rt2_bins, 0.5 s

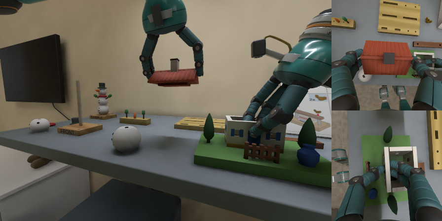R 455 -90 64, 20 44 -88, 98 -15 14, 10, tips 0 -14 145, 12 13 147, -12 12 146. L 511 74 176, 47 -11 -87, -13 -99 5, 102, tips 0 61 146, 12 -58 147, -12 -58 146. Base. Camera 180 20 122, 97 22 -11, 22 -98 0

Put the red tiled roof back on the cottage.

0 127 128 129 128 128 128 211 128 124 128 128 131 128 128 132 128 128 128 128 128 128 128 79 128 128 128 128 128 128 128 128 128 128 128 128
